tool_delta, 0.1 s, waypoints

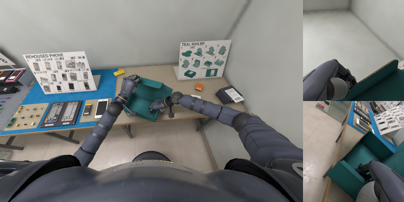R 40 668 331, 1 100 -1, -98 1 20, 58, tips 15 10 124, 21 83 125, 4 84 125, -13 83 122, -28 86 109. L -67 445 428, 50 34 80, -19 94 -29, 0, tips 11 -68 111, 19 -51 123, 2 -54 125, -12 -49 120, -27 -53 109. Base. Head 1 57. Camera 1507, 0 84 54, 100 0 0

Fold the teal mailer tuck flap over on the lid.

R502497516505502499504t500500500i500500500m501508503r500500500 L495525518515500499501t507494497i501514493m503511495r500501500l500501500 B500500500 E499500
